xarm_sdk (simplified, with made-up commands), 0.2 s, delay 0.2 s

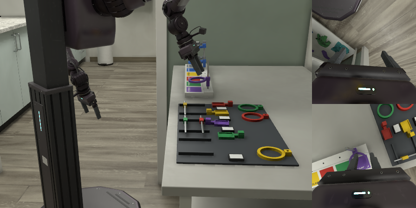R 420 -295 935, 26 -39 -88, -87 -50 -3, 36. L 220 269 638, 30 0 -96, 0 100 0, 110. Base. Camera -684 -1293 1305, 62 72 -33, 76 -66 -1
right.set_servo_cartesian([420.2, -295.4, 934.7, -178.0, -27.8, -61.1])
right.set_gripper_position(278)
left.set_servo_cartesian([220.5, 269.1, 637.5, -179.9, 17.2, -179.8])
left.set_gripper_position(850)
base.move(0.0, 0.0, 0.0)

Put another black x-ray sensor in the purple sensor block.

right.set_servo_cartesian([399.1, -321.4, 937.0, -177.8, -24.3, -78.6])
left.set_servo_cartesian([220.4, 269.1, 637.5, -179.9, 17.2, -179.8])
